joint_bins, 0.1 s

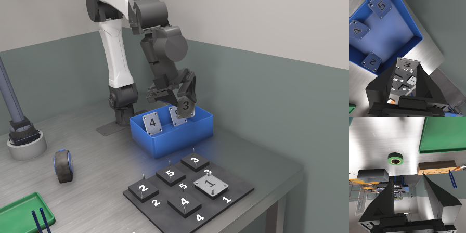R joints -1 -34 135 40 87 -9, 306 -302 122, 64 4 -77, -13 99 -6, 75. L joints 6 -6 109 68 104 -53, 319 350 137, 17 22 -96, 82 51 27, 50. Camera 910 -135 476, -71 54 -45, 63 77 -8

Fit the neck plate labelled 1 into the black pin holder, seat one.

128 128 128 128 128 128 255 129 124 138 128 135 113 136
